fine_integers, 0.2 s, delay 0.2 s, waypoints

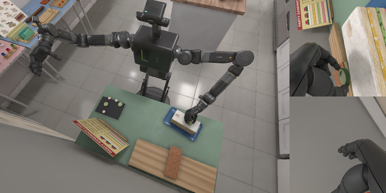R 476 -379 1474, 43 88 -17, 90 -43 5, 96, tips 15 -12 123, 21 106 124, 4 106 125, -13 107 122, -28 104 102. L 331 411 984, 66 25 -71, -36 93 -1, 20, tips 15 -21 125, 15 -70 125, 6 -43 72, -10 -40 64, -22 -40 58. Base. Camera 684 214 1993, -38 -17 -91, -37 93 -2
47573,-37895,147415,-16766,-11065,-14513,9600,1494,-1203,12306,2111,10565,12424,395,10633,12532,-1255,10669,12162,-2814,10437,10222,33125,41079,98439,-4335,23225,1667,2025,1484,-2119,12465,1530,-6985,12535,637,-4302,7167,-962,-4046,6398,-2157,-3959,5784,0,0,0

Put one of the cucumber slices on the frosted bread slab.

47639,-37925,147391,-16795,-11051,-14504,9600,1492,-1200,12307,2112,10562,12425,393,10631,12533,-1256,10666,12164,-2815,10434,10224,32468,44946,96341,-5246,23080,2115,1636,1515,-2341,12393,1586,-6768,12487,630,-4315,7232,-979,-4064,6461,-2135,-3964,5779,5,-34,5
